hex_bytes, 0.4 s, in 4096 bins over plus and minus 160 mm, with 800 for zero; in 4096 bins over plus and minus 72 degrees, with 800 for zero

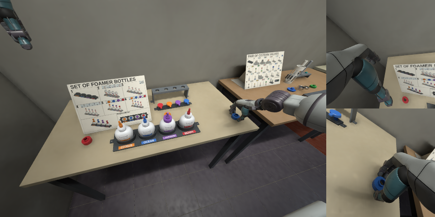R 506 556 513, 0 100 0, -11 0 99, 51, tips 22 23 153, 33 93 155, 9 95 154. L -431 76 389, 0 100 -1, 72 -1 -70, 119, tips 21 14 152, 30 -130 154, 6 -130 154. Base. Head -14 44. Camera 578, 0 69 72, 100 0 0

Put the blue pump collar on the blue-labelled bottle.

801803805800800800A648018328038007CD7FD7FF7C57FD800800800800800800000800800800800800800800800800800800800800800
